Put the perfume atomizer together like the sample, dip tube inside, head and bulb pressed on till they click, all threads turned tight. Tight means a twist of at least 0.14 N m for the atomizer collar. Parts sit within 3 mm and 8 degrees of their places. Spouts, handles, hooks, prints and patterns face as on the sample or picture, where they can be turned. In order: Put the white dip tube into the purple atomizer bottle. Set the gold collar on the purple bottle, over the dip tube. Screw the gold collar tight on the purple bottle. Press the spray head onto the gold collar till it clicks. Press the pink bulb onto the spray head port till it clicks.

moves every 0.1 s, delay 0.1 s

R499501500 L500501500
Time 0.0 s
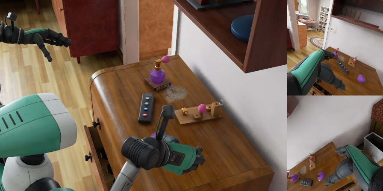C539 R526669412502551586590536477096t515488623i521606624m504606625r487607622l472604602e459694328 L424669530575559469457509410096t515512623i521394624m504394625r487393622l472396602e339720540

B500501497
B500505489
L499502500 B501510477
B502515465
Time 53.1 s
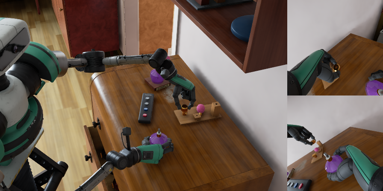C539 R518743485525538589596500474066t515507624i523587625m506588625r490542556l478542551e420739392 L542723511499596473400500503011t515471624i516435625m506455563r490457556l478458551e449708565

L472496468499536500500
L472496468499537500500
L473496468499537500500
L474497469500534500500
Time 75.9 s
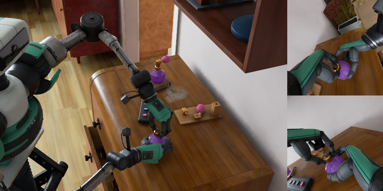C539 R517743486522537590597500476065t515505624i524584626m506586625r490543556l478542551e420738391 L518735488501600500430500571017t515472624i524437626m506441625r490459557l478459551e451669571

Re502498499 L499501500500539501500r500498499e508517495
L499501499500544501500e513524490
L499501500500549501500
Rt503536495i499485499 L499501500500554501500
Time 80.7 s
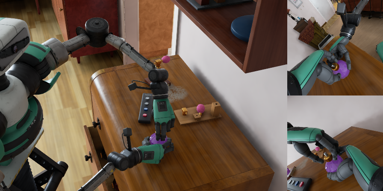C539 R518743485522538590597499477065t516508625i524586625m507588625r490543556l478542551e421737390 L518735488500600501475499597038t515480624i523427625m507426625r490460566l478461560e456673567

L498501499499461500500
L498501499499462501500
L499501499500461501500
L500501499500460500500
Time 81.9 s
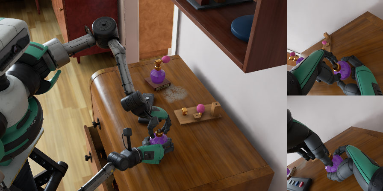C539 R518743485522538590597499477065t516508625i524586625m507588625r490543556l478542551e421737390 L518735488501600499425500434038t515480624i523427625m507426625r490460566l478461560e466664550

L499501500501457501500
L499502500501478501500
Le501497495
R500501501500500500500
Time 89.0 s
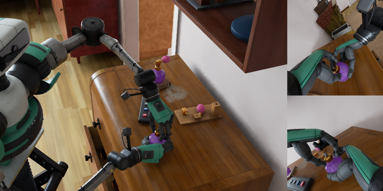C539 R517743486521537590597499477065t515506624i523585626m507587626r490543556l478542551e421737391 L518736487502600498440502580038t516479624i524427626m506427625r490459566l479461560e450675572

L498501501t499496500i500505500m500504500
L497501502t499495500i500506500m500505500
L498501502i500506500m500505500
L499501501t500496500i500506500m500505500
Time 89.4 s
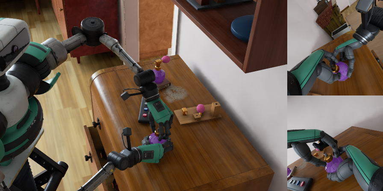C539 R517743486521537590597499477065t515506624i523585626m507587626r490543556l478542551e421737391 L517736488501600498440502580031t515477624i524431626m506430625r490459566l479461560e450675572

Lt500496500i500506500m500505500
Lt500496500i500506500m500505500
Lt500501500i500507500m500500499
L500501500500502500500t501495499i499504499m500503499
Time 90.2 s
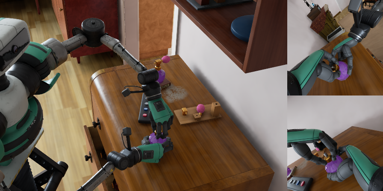C539 R517743486521537590597499477065t515506624i523585626m507587626r490543556l478542551e421737391 L517736488501600499460501591019t517471624i524439626m506436625r490459564l479461558e451676571

L500501500500548500500t496479493i498512496m499510496r500500497
L500501500500500500500t493477492i497514495m500510496l501500498
Ri500484498m499485497 Lt489478492r500500497l500500498
R498501501 Lt489478491l500500498
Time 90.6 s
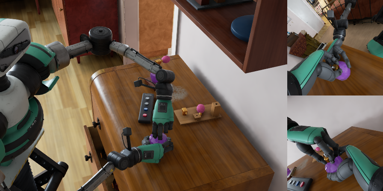C539 R518743486522537590597499477065t515506624i523585626m507587625r490543556l478542551e421738391 L517736488501600500502500600015t524469624i524439626m505438625r490459561l479460555e457681566

Lt491478491m500511495r500499497l500500498
hold
Lt494479492i498513495
Lt495490497i499506498m501505498
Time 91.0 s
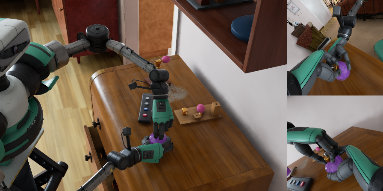C539 R517743486522537590597499477065t516507624i524586625m506588625r490543556l478542551e421738391 L517736489501600499492501600016t520469624i523439626m505437625r490459558l479460553e455681567

Lt501500500i500499500m501500500r500501501l500500501
Lt500501500m500499500
Lt499501500i500499500m500498500
Lt498502500i500498500m500498500
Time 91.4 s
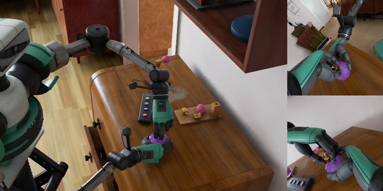C539 R517743486522537590597499477065t515507624i524586625m506588625r490543556l478542551e421738391 L517736489501600499492501600020t522471624i524437626m505435625r491459559l479461553e455681567

Lt498503500i500497500m500497500
Lt496510500i500488499m500490500r500500502l500500502
Lt495512500i500488499m501491500r500500504l501501502
Lt496507500i500491500l501501503
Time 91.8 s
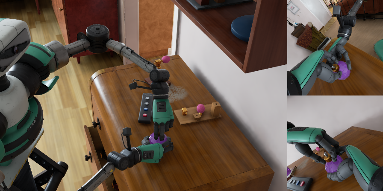C539 R517743486521537590597499477065t515507624i524586625m506588625r490543556l478542551e421738391 L517736489501600500492501600033t519477624i524430625m505428625r491460560l479461554e455681567

Lt497502500i500497500r499500504
Ll500500502
Li500501500l500500502
L500494500r500500502
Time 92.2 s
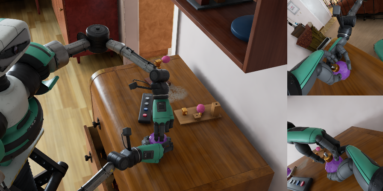C539 R517743486521537590597499477065t515507624i524586625m506588625r490543556l478542551e421738391 L517736489501600500492501600042t516482624i524424625m506424625r490460564l479462557e455681567

L500485500l500500501
L499477500l500499501
L499474500e500488500
L500479500e500489500
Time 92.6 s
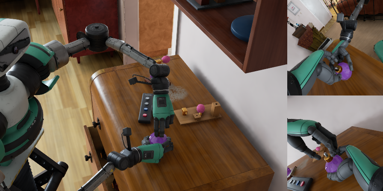C539 R517743486521537590597499477065t515507624i524586625m506588625r490543556l478542551e421738391 L517729489501600500492501600042t516482624i524425625m506424625r490460566l479461559e455679568

hold
hold
L500501500
hold
Lt500501501i500498501m500501500
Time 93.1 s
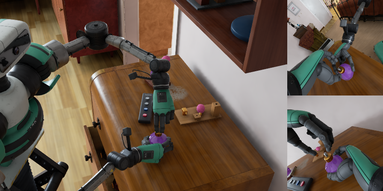C539 R517743486521537590597499477065t515507624i524586625m506588625r490543556l478542551e421738391 L517725489501600500492501600042t516482624i524425625m506424625r490460566l479461559e455677568

Lt499508502i498490502m499511495
Lt499519501i495479501m499528476
Lt500526499i495475498m500530462
Lt500523497i494480496m502519458
Li495490497
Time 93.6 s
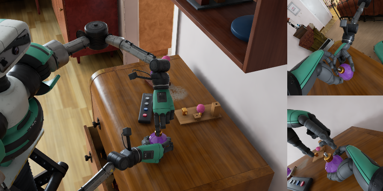C539 R517743486521537590597499477065t515507624i524586625m506588625r490543556l478542551e421738391 L517725489501600500492501600056t515499626i520404627m505451602r490460566l479461559e455677568

Lm500501490
Lm500500496
Lt501500500
L503502504500495500500t500494502i500506502m500499498
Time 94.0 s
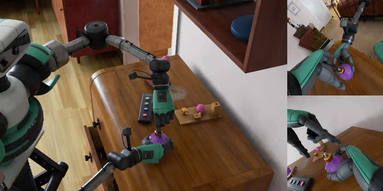C539 R517743486521537590597499477065t515507624i524586625m506588625r490543556l478542551e421738391 L517725489501600499492501600071t515512623i515394624m506457576r490460566l479461559e455677568

L507503511500487500500t500489502i500511502
L512504520500478500500t500485501i500512501
L516505527500471500500i500511500
L519506531500466500500t500492499i500510499
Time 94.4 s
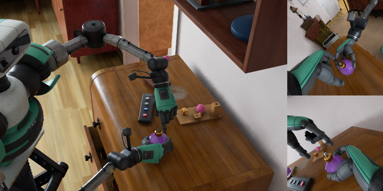C539 R517743486521537590597499477065t515507624i524586625m506588625r490543556l478542551e422738391 L521726494501600500469500595052t515499625i515407626m506456575r490460566l479461559e452677570

L520507532500463500500t500490500i500511500
L520507533500462500500t500487500i500512500e485495511
L520506533500462500500t500488500i500513500
L521505533500462500500t500490500i500505500
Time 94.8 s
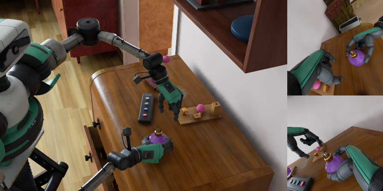C539 R517743486521537590597499477065t515507624i524586625m506588625r490543556l478542551e421738391 L529728509501600500425500566033t515487625i515421625m506456575r490460566l479461559e446677576

Ri497483498m501484497 L521508533500462500500t500498500i500505500
L521508534500462500500t500498500
L522507534500462500500t500501500i500502500
L521506532500463500500t501491498i501509498m500500498r500500499l500500499
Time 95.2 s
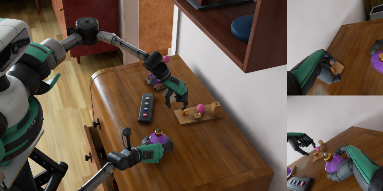C539 R517743486521537590597499477065t515507624i523586625m507588625r490543556l478542551e421738391 L538730523500600500401500516024t515481625i515427625m506456575r490460566l479461559e444677577

L519507530501466500500t500498500i500501500m500501500r500500501l500500501e512495491
L515510524501472501500t500493499i500507499m500500499r500500499l501500500
L510515517501481500500t499502501i499496501m500500501r500500501
L505515509500490500500
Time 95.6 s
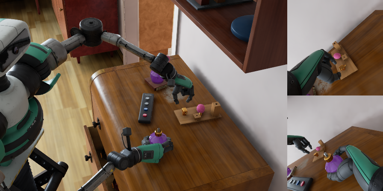C539 R517743486521537590597499477065t515507624i523586625m507588625r490543556l478542551e421738391 L545733535500600500404500472016t515476624i515432625m506457574r490460566l479461559e449676573

L502508503500496500500
hold
hold
L500502499t500498500i500501500
L501506497501502500500t500496499i500503499r500500499
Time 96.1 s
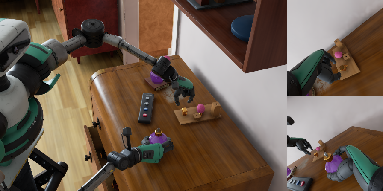C539 R517743486521537590597499477065t515507624i523586625m507588625r490543556l478542551e421738391 L546736536500600500406500466021t515478625i515428625m506457574r490460566l479461559e450677572

L502512495501503500500t501491499i501508499m500500498r500500498l500500499
L502517494500503500500t500499500i500502500m499500500r500500499l500500501
L502519495500502500500m500500501r500500501l500500501
L501517498500501500500m500500501r500500501
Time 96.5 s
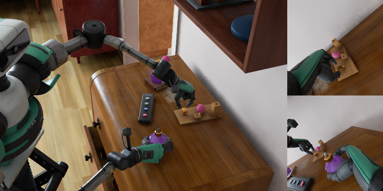C539 R517743486521537590597499477065t515507624i523586625m507588625r490543556l478542551e421738391 L547740534500600501405500469012t515472624i515433625m506457573r490460565l479461559e451678571

L500512499t500502500
L500507500
hold
hold
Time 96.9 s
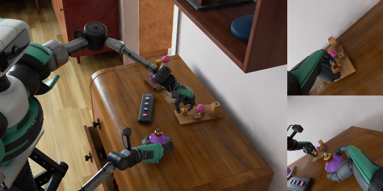C539 R517743486521537590597499477065t515507624i523586625m507588625r490543556l478542551e421738391 L547745534500600501405500470017t515476624i515431625m506457574r490460566l479461560e452680570

hold
Lt500495500i500505500
hold
Lt500495500i500505500
Lt500496500i500505500
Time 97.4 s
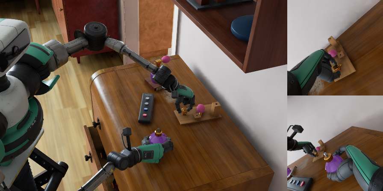C539 R517743486521537590597499477065t515507624i523586625m507588625r490543556l478542551e421738391 L547745534500600501405500470011t515472624i515434625m506457574r490460566l479461560e452680570

Lt500496500i500505500
Lt500496500i501505500
Lt500500499i500502500
Lt500492497i501509497m500500499r500500499l500500499
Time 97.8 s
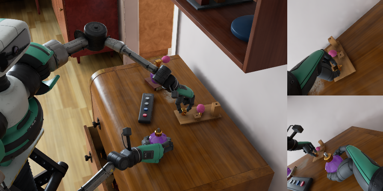C539 R517743486521537590597499477065t515507624i523586625m507588625r490543556l478542551e421738391 L547745534500600501405500470007t515469625i516438626m506457574r490460566l479461560e452680570

Lt501484495i502516494m500500497r500500497l500500497
Lt502479493i504520492
Lm500500497r500500497
Lt502479493i503520492m500500497r500500497l501499498
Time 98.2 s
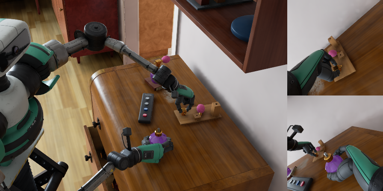C539 R517743486521537590597499477065t515507624i523586625m507588625r490543556l478542551e421738391 L547746534500600501405500470004t515468624i517440625m506457571r490460563l479461557e452680570

Ri499483499 Lm500500497l501499498
Lt503480493m500500497r500500497l501499498
Lm500500497r500500497l500500498
L500495500
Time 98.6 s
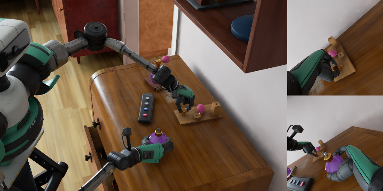C539 R517743486521537590597499477065t515507624i524586625m507588625r490543556l478542551e421738391 L547746534500600501405500470004t515468624i516440625m506456568r490460560l479460555e452680570

L500485500m500500497r500499497l500500498
L497475496500504500500
L492469489500510500500
L485472479500519500500m500499498r500499499l500499498
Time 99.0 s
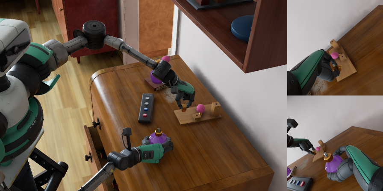C539 R517743486521537590597499477065t515507624i524586625m507588625r490543556l478542551e421738391 L546738533500600501403500474004t515468624i516440625m506456565r490459557l479460553e451678571

L479479470500527500500e486492511
L475485464500532500500e488493509
L473487462500534500500r499499499
L473487462499535500500
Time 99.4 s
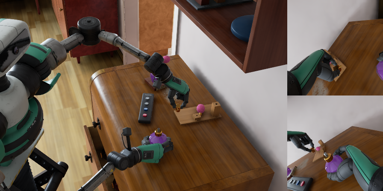C539 R517743486521537590597499477065t515507624i524586625m507588625r490543556l478542551e421738391 L537729520501600501401500514005t515468624i516440625m506455563r490458557l478459551e447676575

L474487463499535501500
L474487463500534501500
L474487462500534500500
L475488464499532500500
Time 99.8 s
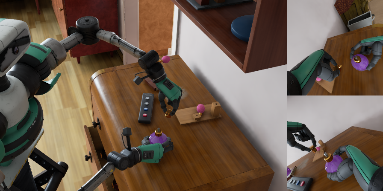C539 R517743486521537590597499477065t515507624i524586625m507588625r490543556l478542551e421738391 L527723504501600501420500560005t515468624i516440625m506455563r490458556l478459551e445676576

L478490468499529501500
L483496475499523501500e510494492
L488505483499516500500
L494509491500508500500
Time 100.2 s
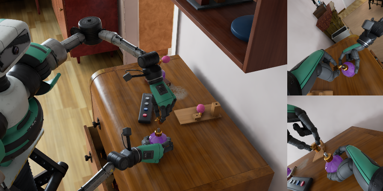C539 R517743486521537590597499477065t515507624i524586625m507588625r490543556l478542551e421738391 L518719491501600500448500586005t515468624i516440625m506455563r490458556l478459551e449674573

L497507496500503501500
hold
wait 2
L500501499500499500500
L499501497500497500500
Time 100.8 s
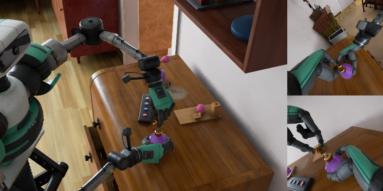C539 R517743486521537590597499477065t515507624i524586625m507588625r490543556l478542551e422738391 L517721490500600500452500588005t515468624i516440625m506455563r490458556l478459551e450675572

L499502495500497500500
L499504497500498500500
L500506499
L500506500
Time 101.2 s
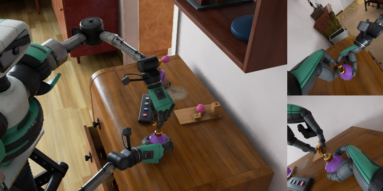C539 R517743486521537590597499477065t515507624i524586625m507588625r490543556l478542551e422738391 L517722488500600500450500586005t515468624i516440625m506455563r490458556l478459551e450675572

L500505500
L500505500
L500505500
L500506501
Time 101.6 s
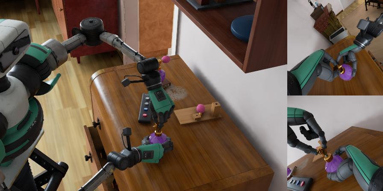C539 R517743486521537590597499477065t515507624i524586625m507588625r490543556l478542551e422738391 L517723488500600500449500586005t515468624i516440625m506455563r490458556l478459551e450675572

L500507501
L500508501
L499508501
L499508501
